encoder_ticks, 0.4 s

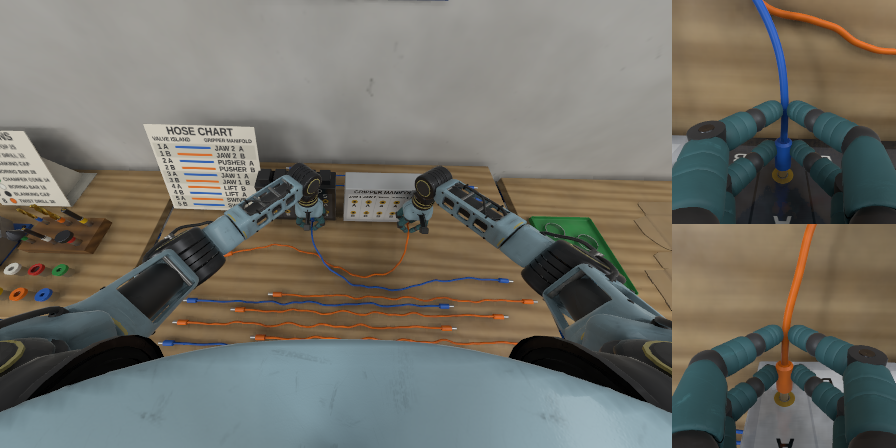R joints 40 37 -58 77 53 -78 -58, 501 -245 917, 2 0 -100, 0 100 0, 2, tips 19 -8 129, 19 11 129, -19 12 130, -19 -12 130. L joints 43 11 -59 64 41 -84 -48, 510 82 916, 1 0 -100, 0 100 0, 2, tips 19 10 130, 19 -9 130, -19 -13 131, -19 12 131. Torso joints 890. Base. Head 0 60. Camera 121 -1 1574, 51 0 -86, 0 -100 0
2507,2473,1387,2926,2654,1156,1394,2,19,-8,129,19,11,129,-19,12,130,-19,-12,130,2543,2179,1382,2772,2517,1097,1498,2,19,10,130,19,-9,130,-19,-13,131,-19,12,131,890,0,0,2048,2049,2725

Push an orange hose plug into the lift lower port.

2514,2464,1387,2909,2654,1158,1386,0,19,12,118,19,-19,111,-19,-20,110,-19,20,110,2550,2170,1383,2752,2518,1102,1490,1,19,-5,123,19,12,119,-19,11,119,-19,-12,119,890,0,0,2048,2049,2725
